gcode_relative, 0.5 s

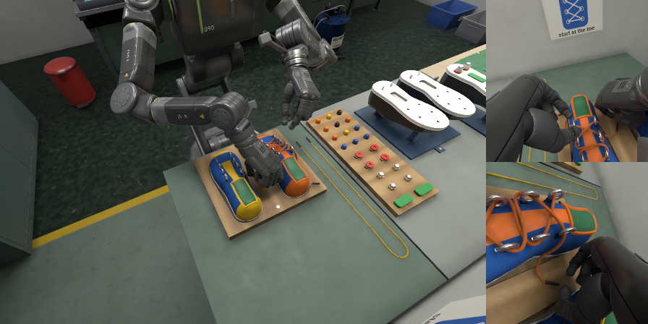R 623 -127 45, 11 -20 -97, 79 62 -4, 5, tips 17 32 106, 18 62 108, 6 43 74, -10 40 66, -22 39 60. L 562 -14 163, 25 -46 -85, -97 -13 -22, 4, tips 15 -33 125, 15 -60 126, 7 -44 75, -10 -41 66, -21 -39 60. Base. Camera 928 -312 604, -56 24 -80, 45 89 -4

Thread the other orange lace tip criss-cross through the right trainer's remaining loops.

T1 G91 G1 X0.0 Y-0.8 Z-19.4 A0.0 B0.0 C0.0 S5.5
T2 G91 G1 X0.0 Y0.0 Z0.0 A0.0 B0.0 C0.0 S4.1
